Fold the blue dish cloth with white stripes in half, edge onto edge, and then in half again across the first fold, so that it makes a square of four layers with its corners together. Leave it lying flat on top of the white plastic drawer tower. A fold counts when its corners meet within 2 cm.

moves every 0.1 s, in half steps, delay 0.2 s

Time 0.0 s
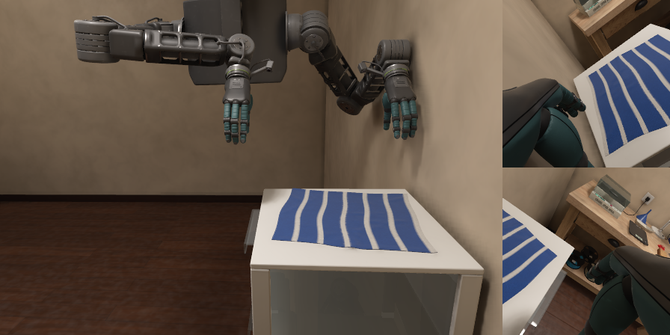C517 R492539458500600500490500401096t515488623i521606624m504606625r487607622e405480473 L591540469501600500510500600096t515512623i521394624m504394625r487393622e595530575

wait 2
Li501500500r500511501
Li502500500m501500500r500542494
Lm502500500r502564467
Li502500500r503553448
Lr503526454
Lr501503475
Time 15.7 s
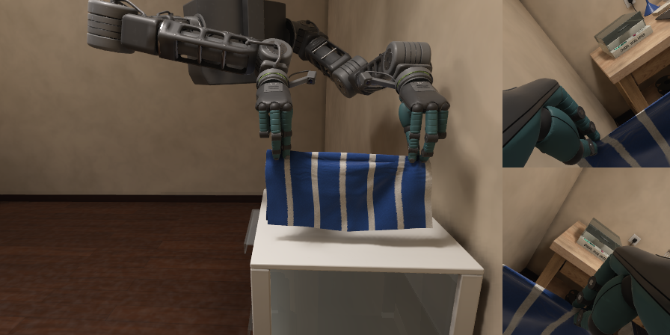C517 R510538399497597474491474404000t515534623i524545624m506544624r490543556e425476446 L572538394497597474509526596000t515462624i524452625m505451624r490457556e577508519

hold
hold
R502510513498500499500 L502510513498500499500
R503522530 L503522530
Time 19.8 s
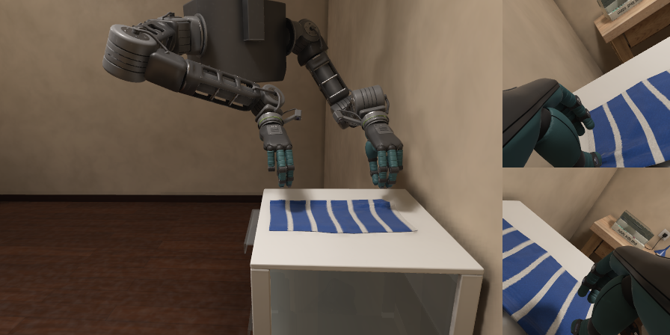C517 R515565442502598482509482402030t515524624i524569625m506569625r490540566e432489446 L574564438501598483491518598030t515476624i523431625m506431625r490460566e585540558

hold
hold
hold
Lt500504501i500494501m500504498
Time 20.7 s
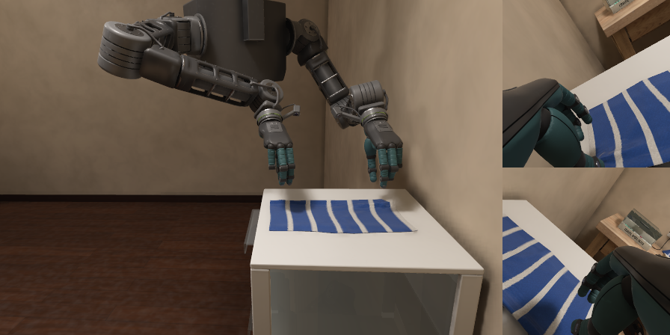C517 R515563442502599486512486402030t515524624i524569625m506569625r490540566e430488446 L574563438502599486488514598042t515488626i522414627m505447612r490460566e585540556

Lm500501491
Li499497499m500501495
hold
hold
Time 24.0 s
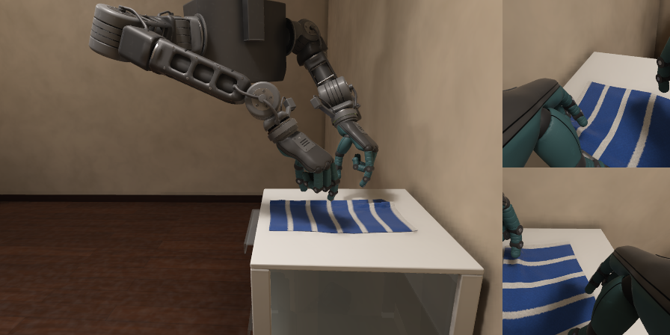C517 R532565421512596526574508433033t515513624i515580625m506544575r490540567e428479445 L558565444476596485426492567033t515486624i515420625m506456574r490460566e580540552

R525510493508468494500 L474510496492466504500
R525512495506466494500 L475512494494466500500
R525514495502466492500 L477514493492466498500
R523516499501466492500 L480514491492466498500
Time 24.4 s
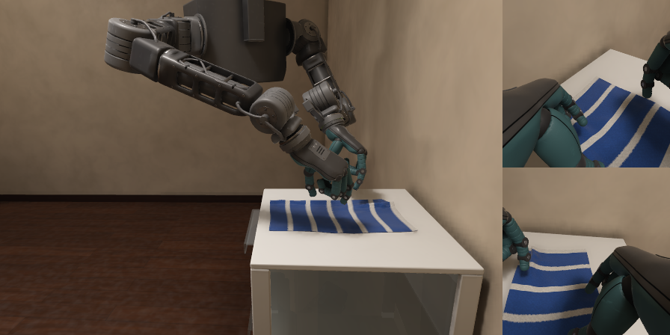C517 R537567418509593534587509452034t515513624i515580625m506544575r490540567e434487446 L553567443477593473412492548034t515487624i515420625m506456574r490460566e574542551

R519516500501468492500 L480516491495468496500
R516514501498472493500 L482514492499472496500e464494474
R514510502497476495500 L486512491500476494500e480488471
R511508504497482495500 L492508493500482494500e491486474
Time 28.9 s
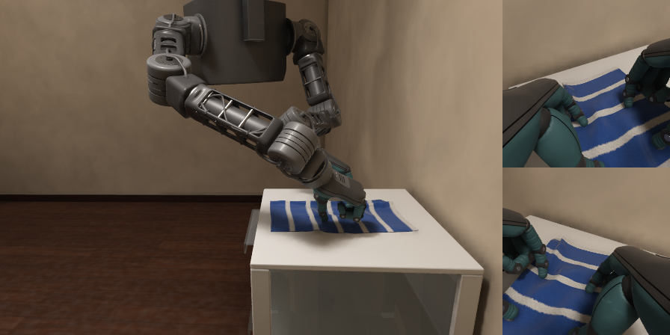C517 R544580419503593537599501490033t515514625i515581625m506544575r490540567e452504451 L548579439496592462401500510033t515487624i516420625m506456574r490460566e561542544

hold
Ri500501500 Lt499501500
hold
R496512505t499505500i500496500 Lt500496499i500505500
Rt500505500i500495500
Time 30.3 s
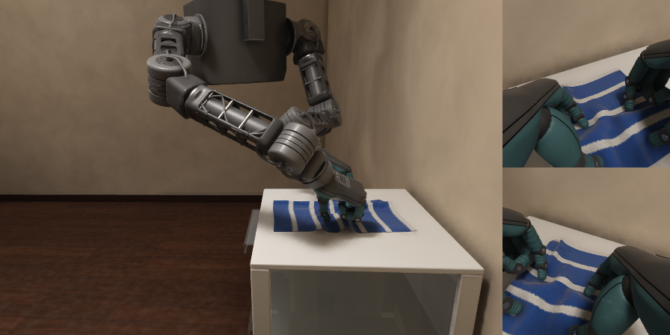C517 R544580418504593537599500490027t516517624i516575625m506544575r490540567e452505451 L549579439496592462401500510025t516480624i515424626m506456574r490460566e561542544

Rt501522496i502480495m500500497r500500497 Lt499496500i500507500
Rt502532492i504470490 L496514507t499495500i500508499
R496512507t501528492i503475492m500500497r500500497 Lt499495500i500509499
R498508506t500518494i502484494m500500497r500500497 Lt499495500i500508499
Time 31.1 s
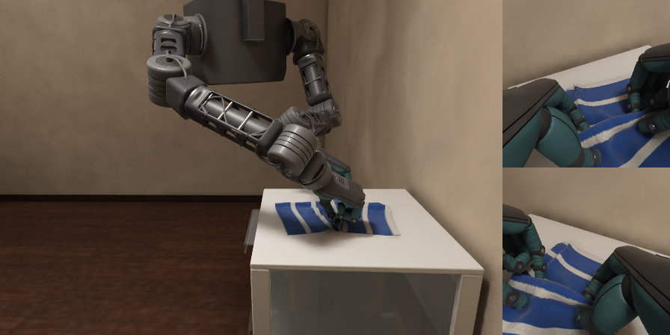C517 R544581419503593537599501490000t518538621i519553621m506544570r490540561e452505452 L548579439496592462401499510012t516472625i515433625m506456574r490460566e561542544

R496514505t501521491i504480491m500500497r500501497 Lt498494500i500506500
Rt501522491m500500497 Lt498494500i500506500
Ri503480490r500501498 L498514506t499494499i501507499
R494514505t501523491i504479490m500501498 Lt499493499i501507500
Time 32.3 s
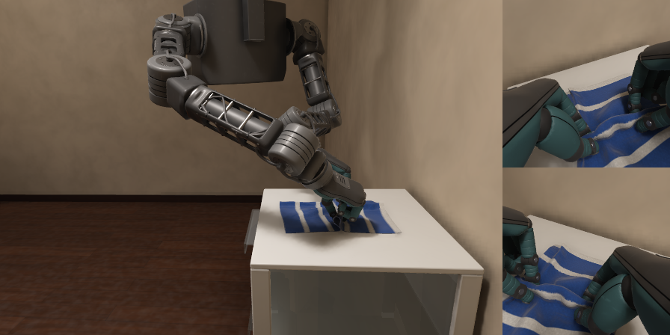C517 R544580419503593537599501490000t517538622i517553623m506545563r490543555e452505452 L548579439495592462401499510000t517461625i516446626m506456573r490460565e561542544

Ri504476488 Lm500500497
Lm500500497r500500497
Lm500500497r500499497
R494514505t502527488 Lm500500497
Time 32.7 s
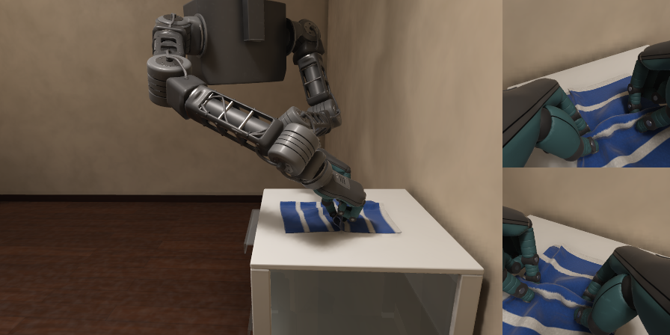C517 R544580419503593537599501490000t517538623i517553623m506545563r490543555e452505452 L548579439495592462401499510000t517460625i516446626m506456569r490460561e561542544

R494508505500500500500i505476487 L503506505503500499500m500500497r500499497
R495490503499502496500 L505488504502502494500m500500497r500499498e518490489
R501466498499502491500 L509466497501502490500e529480480
R511438487498504487500t502526489i505477488 L517438486499504485500t502468485i507532484m500499498r500499499e529474474
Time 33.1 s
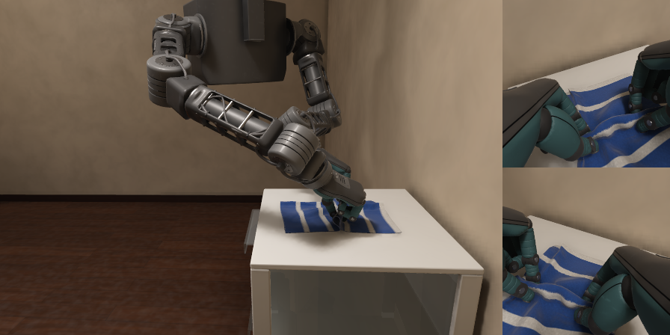C517 R544580419504593537599500490000t517538623i517553624m506545563r490543555e452505452 L548578439496593462401500510000t517460625i516446626m506456565r490459557e561542544

R522420478499506485500t500518493i503484493m500501499 L525422474499506485500t501476490i505524489m500499498r500499499
R526414472499508483500t500511496i502490496 L532418470499510485500t500483494i503517493r500499499
R532416470499510485500 L543418465498510487500i503518493
R539420462498514487500t500512496 L550422461498512487500
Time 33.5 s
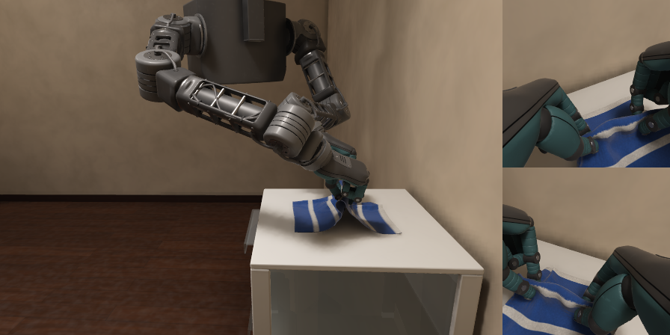C517 R547567416514592536599491486000t517538623i517553624m506545562r490543555e447502450 L552565436504592462401510514000t517460625i516446626m506455563r490457556e567537539

R546426460499514491500e527470494 L554428454497514489500e538462474
R547436456498514493500e541470496 L559438452498516493500
R547446458498514493500e547474498 L559446452497514495500
R542458461499514496500 L554458456499512496500
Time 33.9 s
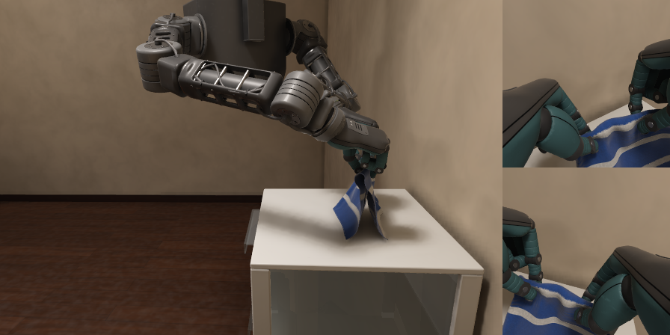C517 R555551408524591533596482477000t517538623i517553624m506546562r490543555e449497448 L563549427508591460404518523000t517460625i516445626m506455562r490457556e573530534

R536466467499512497500 L543468463499510497500
R529476476499508497500 L534476473499510497500
R520484483500506500500 L524484483
R509494492500504500500 L511494491
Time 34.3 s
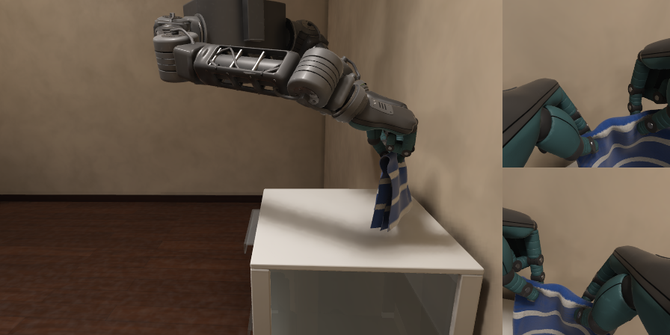C517 R564542400530591529593479469000t517538624i517553624m506546562r490543555e459492449 L573541419506591459407521531000t517460625i516445626m506455562r490457556e579524530

hold
hold
R500502500
hold
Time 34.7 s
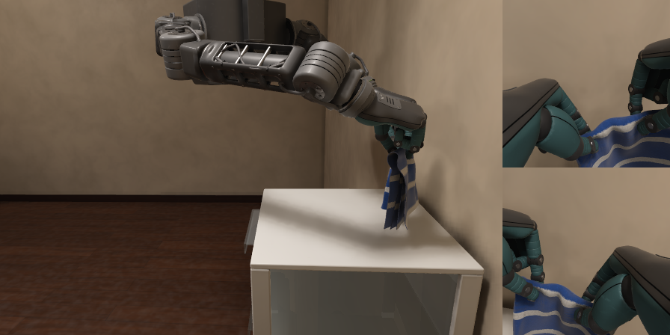C517 R566541399531591529592479467000t517538624i517553624m506546562r490543555e462491449 L576539417506591458408521532000t517460625i516445626m506455562r490457556e580522529

hold
hold
hold
hold
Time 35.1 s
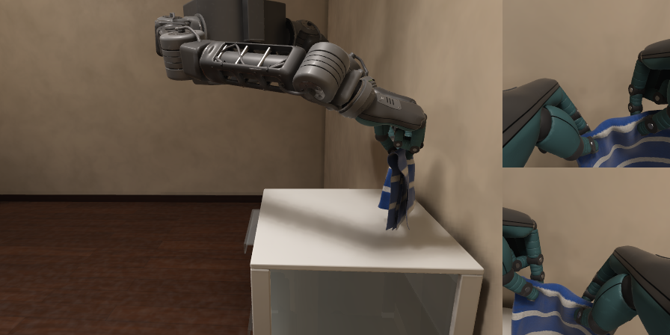C517 R566541398531591529592479467000t517538624i517553624m506546562r490543555e463491449 L576539417506591458408521532000t517460625i516445626m506455562r490457556e580522529

hold
hold
hold
hold
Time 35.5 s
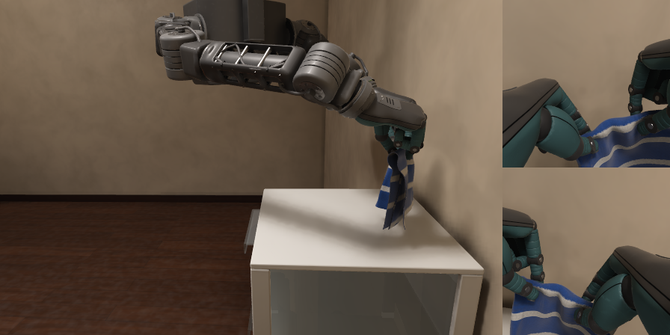C517 R566541399531591529592479467000t517538624i517553624m506546562r490543555e463491450 L576539417506591458408521532000t517460625i516445626m506455562r490457556e580522529

R489512503 L488512505
R476528509 L476528509
R458544514499500497500 L457544516499502497500
R448552519499500496500 L446554518
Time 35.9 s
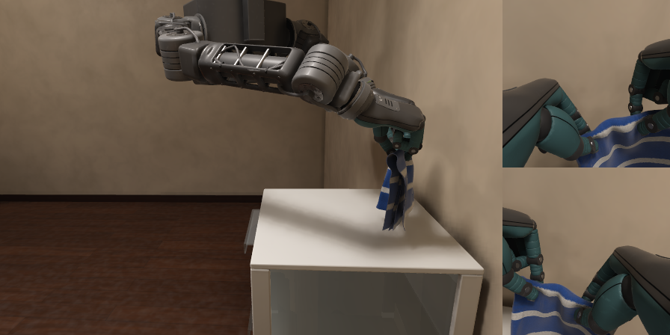C517 R565542399531591528592479467000t517538624i517553624m506546562r490543555e462491449 L575541417507591458408522532000t517460625i516445626m506455562r490457556e579523529

R437558520498500493500 L436558522498500493500e475524511
R432560522497500491500 L429560524497500491500
R428562523496500486500e412542512 L426560527495500488500
R426562527496500486500 L424560528495500488500
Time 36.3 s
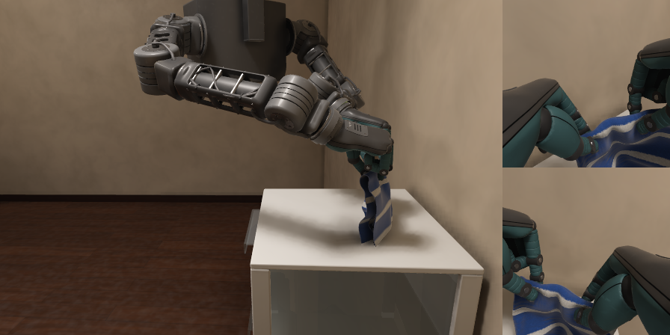C517 R554553403534590527591475467000t517538623i517553624m506546562r490543555e448498449 L563552421510590457409525532000t517460625i516445626m506455562r490457556e575528532

R427560525496500486500 L424562526495500488500e466512502
R429560526497500489500 L427560525495500488500e475496488
R432558522497500489500 L433556525495500488500e479486479
R436554522497500491500 L434552523497500491500e474486477
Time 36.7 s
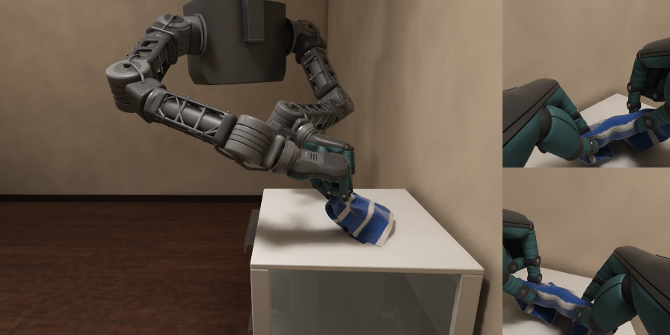C517 R539566408543587524588466468000t517538623i517553624m506546562r490543555e430507452 L547565427517587454412534532000t517460625i516445626m506455562r490457556e568532534

R441542521498500493500 L441542521e471488478
R448528517499500496500 L448528517501500498500e474490481
R460516513 L460516513501500498500e478494489
R472510510 L472508510
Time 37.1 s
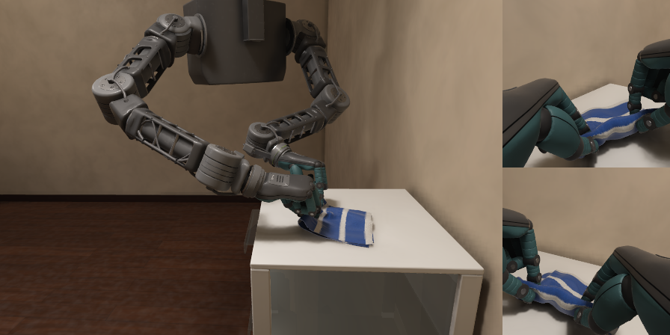C517 R526576413548585522586460469000t517538623i517553624m506546562r490543555e418514459 L535574431522585452414540531000t517460625i516445626m506455562r490457556e563530529

R486504506500498500500 L483504507
hold
hold
hold
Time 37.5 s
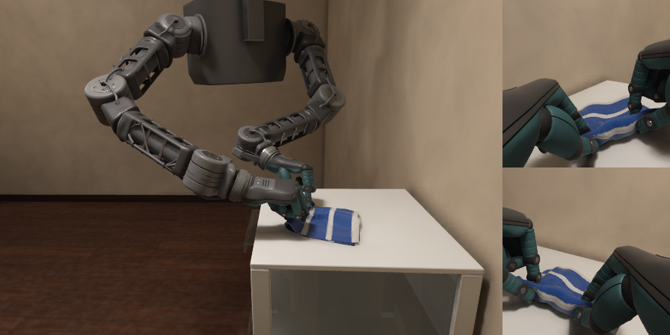C517 R520578415548585523586459470000t517538623i517553624m506546562r490543555e413515462 L529576433523585452414541531000t517460625i516445626m506455562r490457556e559529528

hold
Rt500511496m500499501 Li503518493m500500501
Rt499507498i500494498m500500502r500499502 Lt499489496i502512496m500500502r500501502
Rt499499500i499503500m500498506r500499505 Lt499501498i501501498m500501507r500501505
Rt498493501i498509501m500499507r500498509 Lt499509499i499490500m500501510r500502509
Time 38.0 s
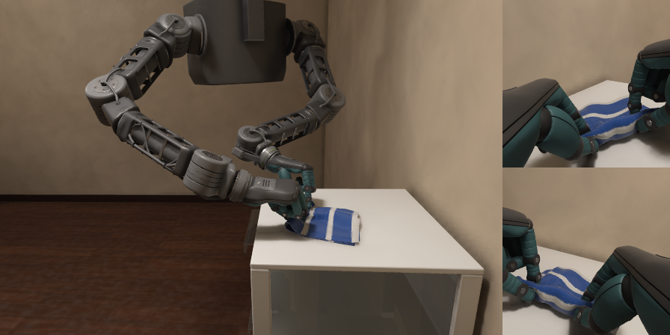C517 R521578415548585523586459470000t517538623i517553624m506546562r490543555e413515461 L529576433523585452414541531000t517460625i516445626m506455562r490457556e559529528

Rt499492501i499510501r500498508 Lt498510499i498488500m500501508r500502508
Ri499508501r500499505 Lt498510500i498490499m500500505r500501505
Rt500497500m500500502r500500503 Lt499504500i499498499r500501502
Ri500501500m500500502r500500501 Lm500500502r500500501
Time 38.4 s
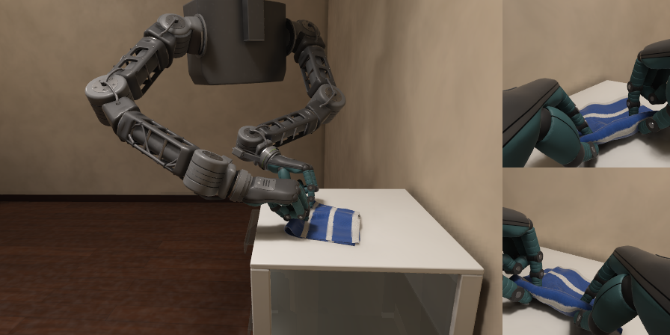C517 R521578415548585523586459470004t515533624i516560625m507544569r490541564e413515461 L529576433523585452414541531004t516466624i516439626m506456572r490459564e559529528

R500498500t500495500i500505500m500500502 L500498500t500506500i500494500
R497486501503500505500t500489500i500511500m500500502 L500488500501500504500t500510500i500490500
R497472503503500511500m500500502 L497472501503500511500
R491450503503500516500 L491450501505500516500e521486492
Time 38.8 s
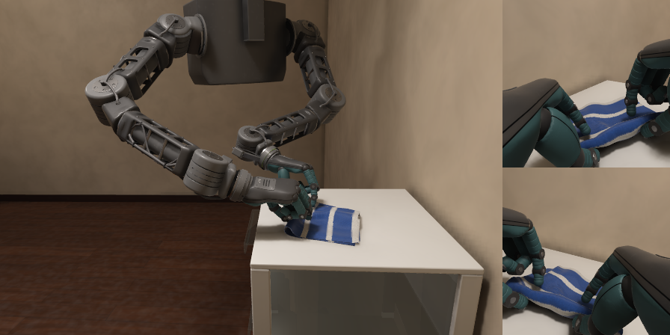C517 R521577415548585523586460470012t515528624i516566625m507544572r490540566e413515461 L529576433523585452414540531013t515473624i515433625m506456575r490460566e559529528

R484436503505500516500m500500502 L486436506507500517500e528470479
R471430499506500514500 L476430516506500514500e530458472
R461432498505500512500 L473432525505500510500e522466478
R459442497504500508500 L472442529504500508500e511480487
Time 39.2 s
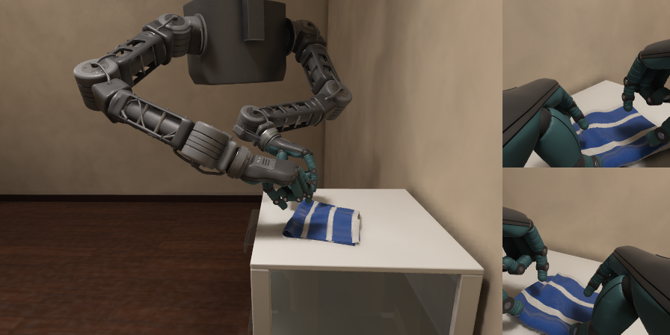C517 R518567415539589526590470468025t515519624i515574625m507544574r490540566e409506458 L527565434513589455410529532024t515480624i515426625m506456575r490460566e563526526

R462452494503500505500 L474454529e506482487
R470466495 L479466525e507478485
R478476495 L486476519e504482489
R488488498 L491488510
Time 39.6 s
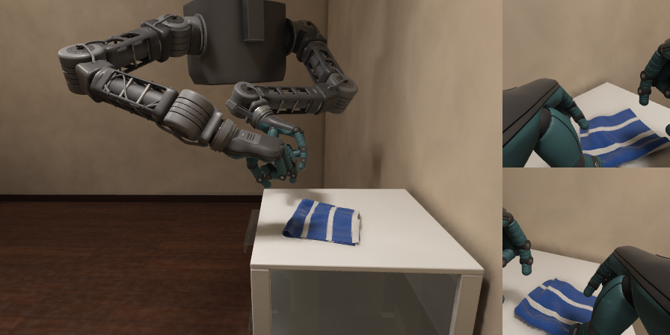C517 R510555415534590527591475467025t515519624i515575625m507544575r490540566e402496458 L521554440509590457409525533024t515481624i515426625m506456575r490460566e567521523

hold
R500498500
hold
L503500499501500503500
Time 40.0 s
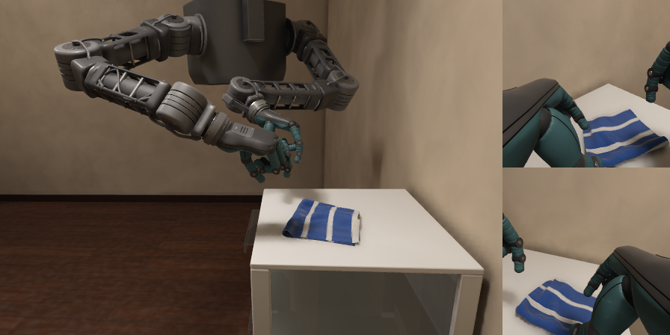C517 R507553414534590527591476467025t515519624i515575625m507544575r490540566e399494458 L519551442509590457409525533024t515481624i515426625m506456575r490460566e567518521

L515504492505500506500
L533508483507500511500e527488500
L551512472509498518500e542478499
L564514464514498523500e547482504
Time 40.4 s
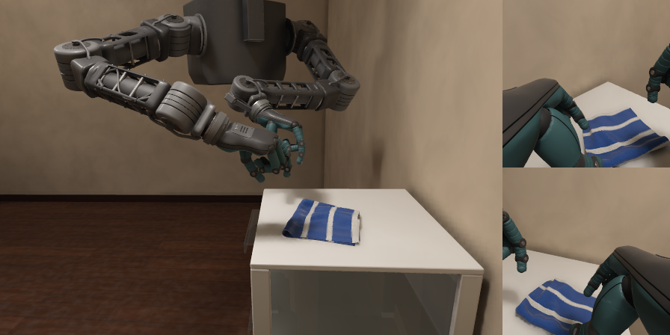C517 R507553414534590527591475467025t515519624i515575625m507544575r490540566e399494458 L521552441507591459408522533024t515481624i515426625m506456575r490460566e568519521

L574518458517500526500e543492511
L579520456519500527500e538496514
L582520453518498529500e532494512
L582520453516498528500e525492508
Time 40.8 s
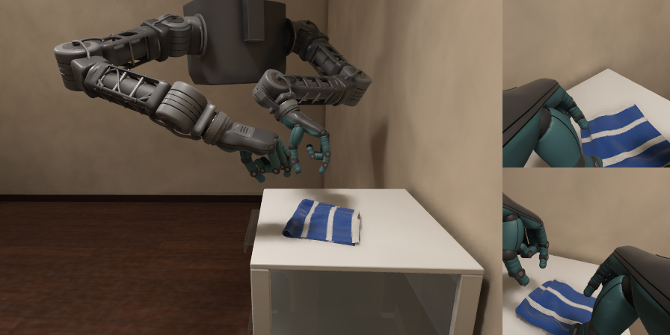C517 R507553414534590527591475467025t515519624i515575625m507544575r490540566e399494458 L534555434491594468406503534024t515481624i515426625m506456575r490460566e576515522

L582520455516498528500e518488502
L577520457516500528500
L567518462514500523500
L556514468511498518500
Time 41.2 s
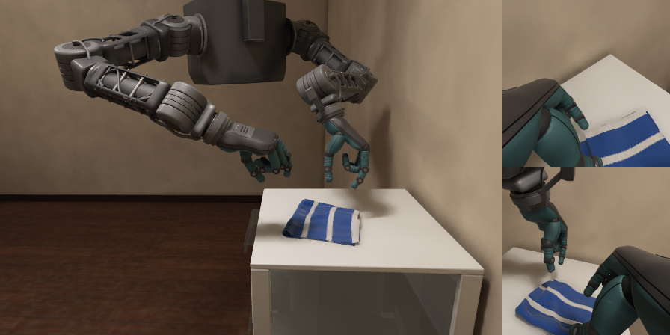C517 R507553414534590527591475467025t515519624i515575625m507544575r490540566e399494458 L551560425472594480407479531024t515481624i515426625m506456575r490460566e582513524

L541512475508498515500
L531508482507500511500
L518504491503500505500
L506500495
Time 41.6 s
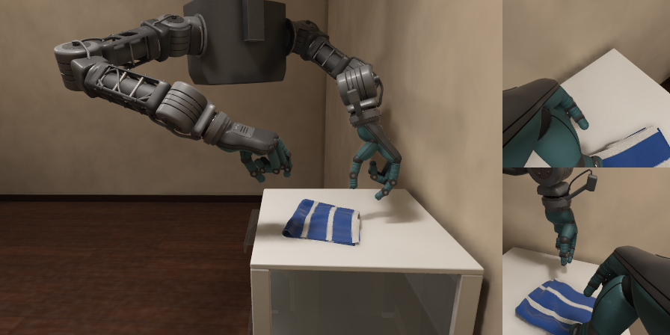C517 R507553414534590527591475467025t515519624i515575625m507544575r490540566e399494458 L561562419459590487411464528024t515481624i515426625m506456575r490460566e581510521

hold
hold
R509502497497496503500t500505500i500496500 L500500500
R521504494491490508500
R533508489486484510500t500505500i500496500
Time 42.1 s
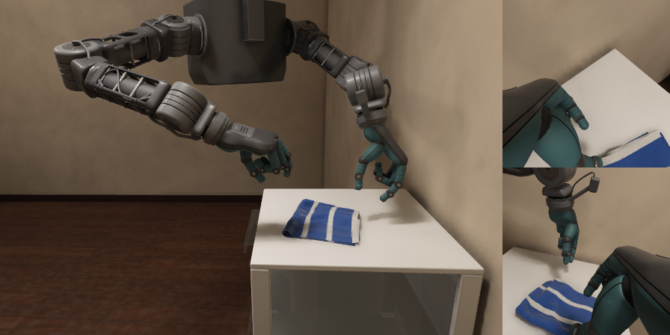C517 R507553414534590527591475467025t515519624i515575625m507544575r490540566e399494458 L562563418458590488412463528024t515481624i515426625m506456575r490460566e580510521

R542512486481480513500t500504500i500496500
R549514484479476514500t500501500i500498500
R551514485477476514500t501510498i501490498m500500498r500500498
R551518485477476514500t500503499i500497499m500500499r500499500
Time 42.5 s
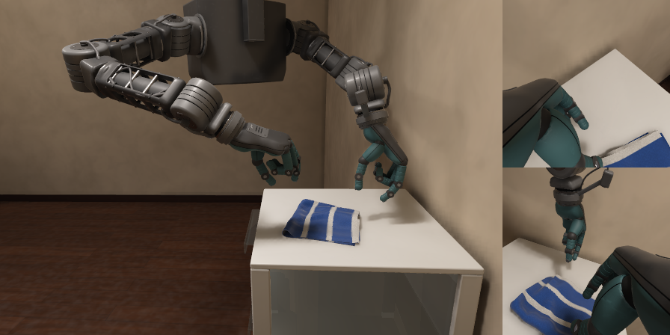C517 R513555412525594522596479479017t515525624i516570625m507544575r490540566e407495455 L562563418458590488412463528024t515481624i515426625m506456575r490460566e580510521

R552522483475474513500t501510498i501490498m500500497r500500498
R552524483475474511500t499499500i499501500m500500501r500500501e573500483
R552526483475474507500t500505499i500495499m500500498r500501499e569502488
R548528482475472505500t499494502i499506502m499500502r500500502
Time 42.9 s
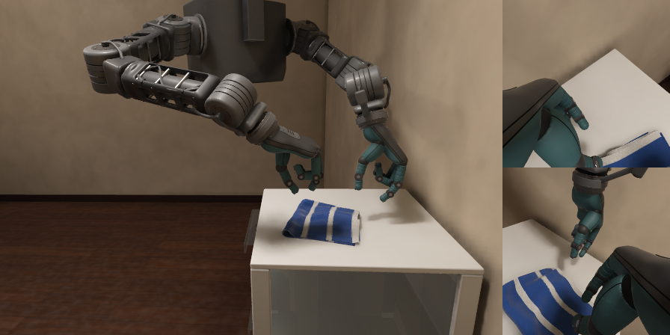C517 R523558408513599510599487500008t516531623i516564624m507544573r490540565e422496450 L562563418458590488412463528024t515481624i515426625m506456575r490460566e580510521

R547534484476472503500r500500501
R547536484474474502500
R545540485474476502500
R538536485479478502500t500499500
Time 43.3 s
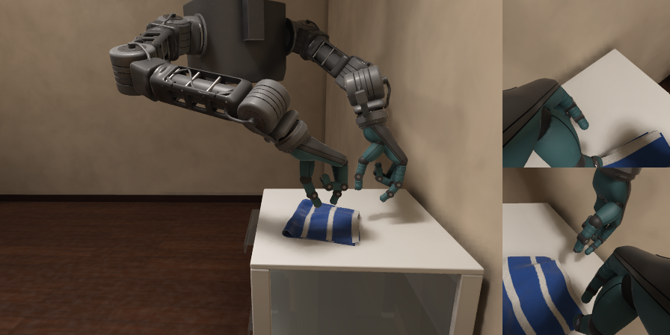C517 R533564403508600495597493521010t515529624i516565625m506544574r490540566e436498448 L562563418458590488412463528024t515481624i515426625m506456575r490460566e580509521

R531534487482482503500
R522528490485486501500
R516522495489490501500
R508512496494494500500
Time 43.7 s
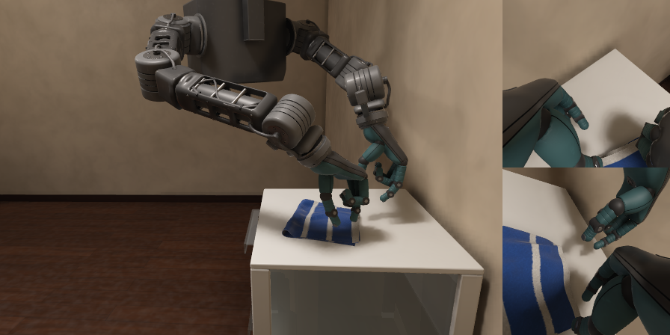C517 R541572400508598481593499538013t515527625i515567626m506544574r490540566e449501450 L562563418458590488412463528024t515481624i515426625m506456575r490460566e580509521

hold
hold
hold
R499506502
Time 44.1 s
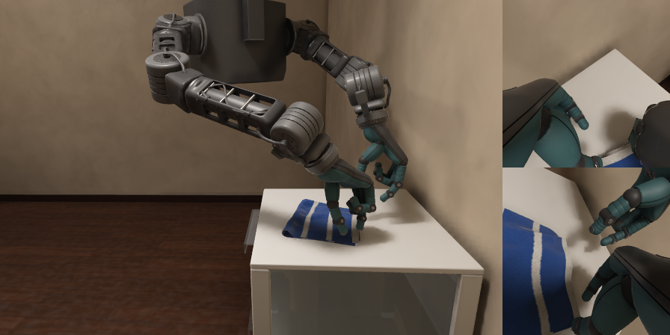C517 R544575399509597476591502542013t515527625i515567626m506544574r490540566e452503451 L562563418458590488412463528024t515481624i515426625m506456575r490460566e580509521

R499514502
R499520502
R500518500
R500516500
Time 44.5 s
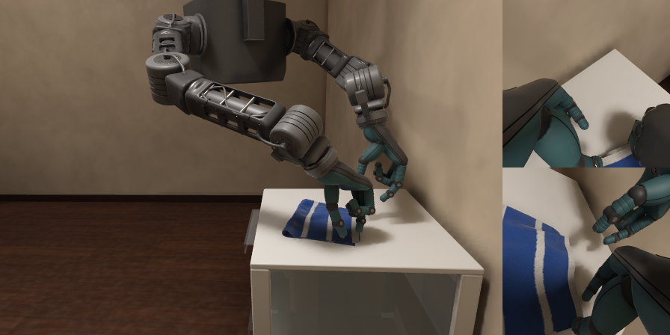C517 R543577399509597476591502542013t515527625i515567626m506544574r490540566e453503451 L562563418458590488412463528024t515481624i515426625m506456575r490460566e580509521

R501512498
R501508498
R501508498
Ri499501500
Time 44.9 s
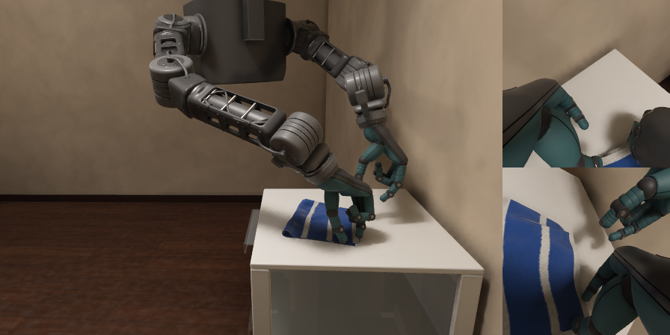C517 R544579399509597476591502542013t515527625i516566625m506544574r490540566e454505452 L562563418458590488412463528024t515481624i515426625m506456575r490460566e580509521

hold
R497508501i499502500
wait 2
Ri499503501
hold
Rt500505500i500497501
Ri500496500
Rt501505499i501495499
